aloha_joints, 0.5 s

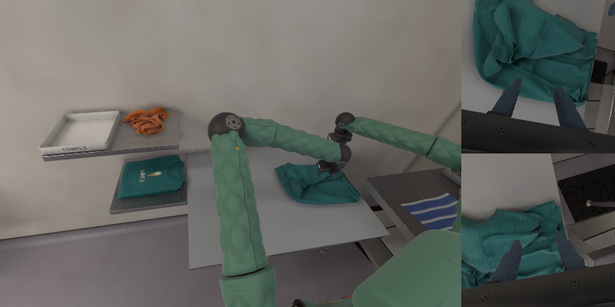R joints 107 49 -109 91 -90 86 39, 876 -374 181, 9 -16 -98, 1 -99 16, 50. L joints 117 8 -111 106 88 -59 -78, 695 -223 201, 36 -17 -92, 1 -98 18, 50. Torso joints 610. Base. Camera 33 324 966, 73 -9 -67, -10 -99 2
[2.046, 0.137, -1.945, 1.841, 1.542, -1.028, -1.362, 0.46, 1.869, 0.851, -1.901, 1.587, -1.565, 1.498, 0.689, 0.46, 0.610, 0.000, 0.000, 0.000]

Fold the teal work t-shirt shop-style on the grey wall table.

[2.066, 0.305, -2.010, 1.949, 1.464, -0.996, -1.397, 0.46, 1.854, 0.843, -1.886, 1.594, -1.543, 1.472, 0.709, 0.46, 0.610, 0.000, 0.000, 0.000]
